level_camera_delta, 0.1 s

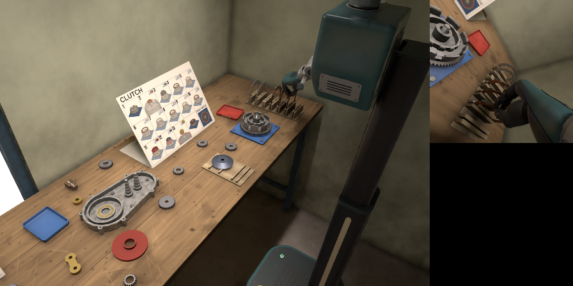R 372 742 1365, 22 92 31, -82 0 57, 0, tips 15 39 124, 24 52 125, 6 52 125, -10 40 59, -21 40 53. Base. Camera 861, 1 61 79, 100 -2 0

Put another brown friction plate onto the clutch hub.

R500485499t501513495i498493497m500495497r500501498l500501499 B500500500
